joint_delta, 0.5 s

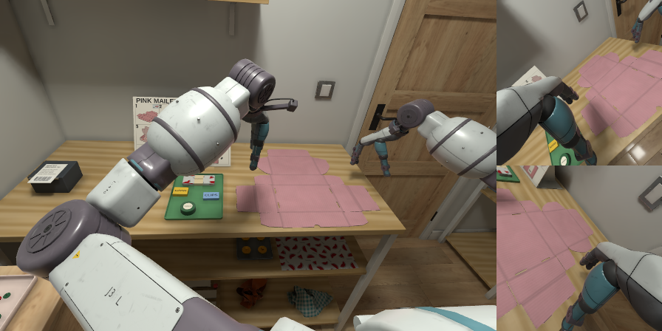R joints 87 36 -51 81 61 -83 7, 855 -222 127, -20 -10 -98, 88 42 -22, 119, tips 21 -14 152, 30 130 154, 6 130 155. L joints 88 51 -47 110 62 -91 34, 728 249 255, -12 4 -99, -97 19 12, 119, tips 22 14 152, 30 -130 154, 6 -130 154. Torso joints 470. Base. Camera 89 338 649, 82 -9 -56, -7 -100 6

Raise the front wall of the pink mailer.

R489499497489497507492500t500500500i500500500m500500500 L468440475333493571324500 T499 B500500500
